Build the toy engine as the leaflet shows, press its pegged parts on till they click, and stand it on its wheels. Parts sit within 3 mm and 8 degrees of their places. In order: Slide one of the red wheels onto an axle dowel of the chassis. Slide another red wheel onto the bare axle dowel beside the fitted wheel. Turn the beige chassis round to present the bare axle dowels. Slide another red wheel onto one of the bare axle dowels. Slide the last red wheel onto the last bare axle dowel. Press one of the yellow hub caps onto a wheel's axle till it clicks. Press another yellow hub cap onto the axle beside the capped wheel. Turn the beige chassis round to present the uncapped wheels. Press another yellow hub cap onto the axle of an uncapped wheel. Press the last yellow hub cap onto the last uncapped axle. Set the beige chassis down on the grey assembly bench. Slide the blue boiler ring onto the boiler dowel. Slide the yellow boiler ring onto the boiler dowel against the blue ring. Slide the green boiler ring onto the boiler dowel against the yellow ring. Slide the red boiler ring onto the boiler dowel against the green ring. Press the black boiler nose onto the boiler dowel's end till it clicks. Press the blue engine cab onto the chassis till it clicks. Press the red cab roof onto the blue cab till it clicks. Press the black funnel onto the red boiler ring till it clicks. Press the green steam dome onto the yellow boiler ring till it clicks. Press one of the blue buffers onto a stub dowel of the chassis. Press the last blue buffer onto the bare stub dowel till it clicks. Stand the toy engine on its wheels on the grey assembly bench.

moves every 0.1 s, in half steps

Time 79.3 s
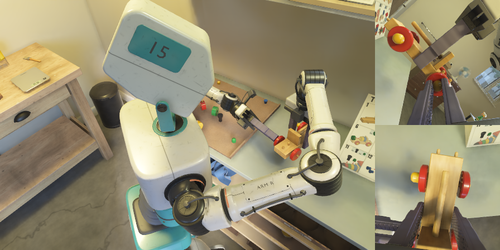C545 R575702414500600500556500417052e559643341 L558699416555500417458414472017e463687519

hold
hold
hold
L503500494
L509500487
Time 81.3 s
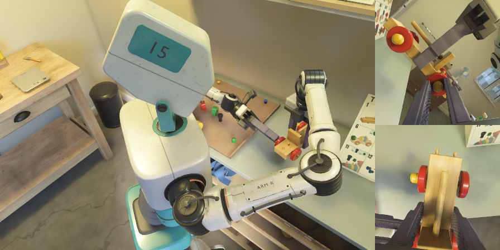C545 R575702414500600500556500417052e559643341 L558699415556500417458414471026e464688519

L497500506
L491500515500500500518
L485504534502500504500
L479510554507498507500
L476518577514496515500
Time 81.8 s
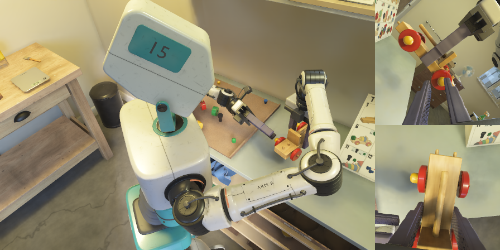C545 R575702414500600500556500417052e559643341 L555701425556506418462413468033e457683522

L476526597518494520500
R500498500500494500500 L477530609523492524500
R500498500500484500500 L475534613525490528500
R500498500500466500500 L475534615525490528500
R500498500500450500500 L475534615523492528500
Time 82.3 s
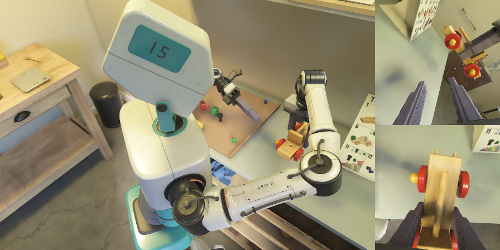C545 R575702414500600500571500429052e559644341 L547709456558537427487416447044e439667524

R500498500500442500500 L473534615525492528500
R502498500500438500500 L474534617525492528500
R502498500500436498500 L474534617525490528500
R502500502500436498500 L472534617525490528500
R500500502498436500500 L472532619525492526500
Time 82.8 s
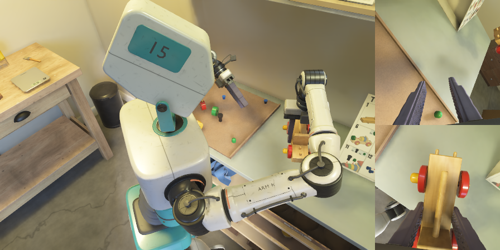C545 R576702414501600500599499483052e560645341 L539719488551566444513430430044e430665523

R500498500498434500500 L472530617525492526500
R500498500500434500500 L472530617525492528500
R500498500500436500500e500504498 L472530617525492528500e522488504
R502498500500436500500 L472530617525492528500
R502498500498434500500 L472528619527492527500
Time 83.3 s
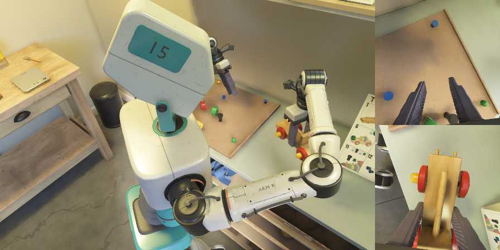C545 R576701414501600500589499545052e560647342 L530727522534587465535453419044e434663524

R502498500498434500500 L470528618527492527500
R500500502500436500500 L472528617525492526500
R500500502500436500500 L472528619525492526500
R502498500500436500500 L470526618525492528500
R500498500500434500500 L471524613525492526500e560490498
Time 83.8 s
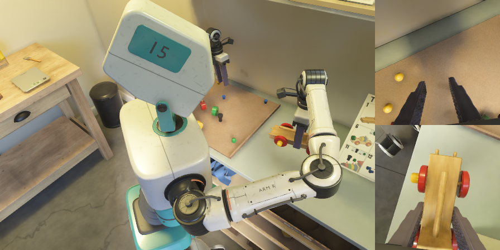C545 R576702415501600500546499589052e560649342 L521734555512598488551483416044e446661525

R500498500498434500500 L474524605525492524500e562492496
R500498502498436500500 L482516578518496518500e556494494
R502498502500436500500 L489512549511498513500
R502500502500434500500 L497508526
R502502504498436500500 L501506510493496509500
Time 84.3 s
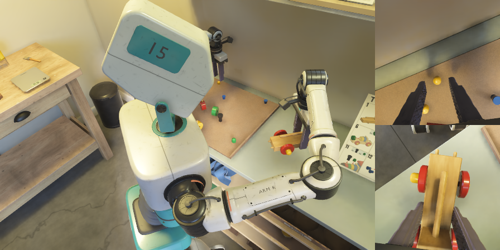C545 R576702414501600500484500599052e560650342 L517737570505600506554502416044e453660524

R502500504498438500500
R502498502500442500500
R502500502500456500500
R500500502500470500500
hold
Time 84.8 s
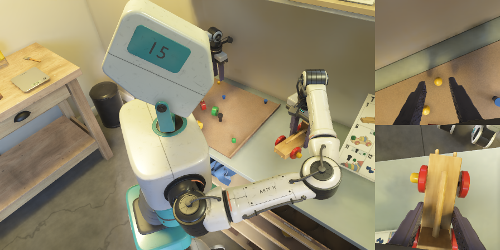C545 R576702415501600501445500583052e560651343 L517737570505600507554503416044e452660524

R502498502500496500500
hold
hold
hold
R500500502
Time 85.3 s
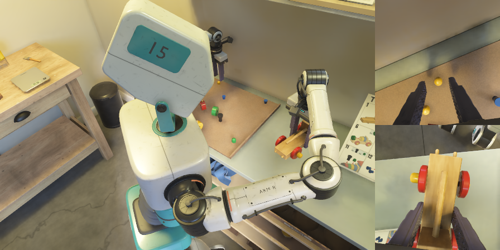C545 R577701415501600501444500583052e560651343 L517737570505600507554503416044e452660524

R500500504
R500502504
hold
hold
hold
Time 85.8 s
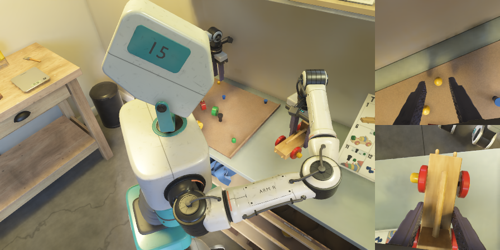C545 R576702415501600501444500583052e560651343 L517737570505600507554503416044e452660524

L493500491
L486498485
L472498481485502510500
L458498480485510508500
L443498490487520507500
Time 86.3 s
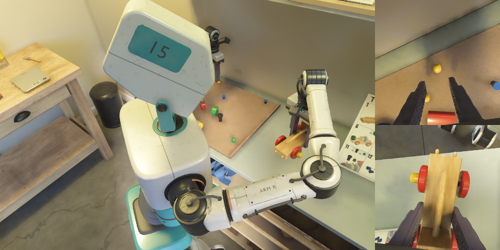C545 R577702415500600501444500583052e560651343 L509737568500600499550499413044e450660524

L432502503489528507500
L441504508490526505500
L461504508492520503500
L480502504496510502500
L494500501
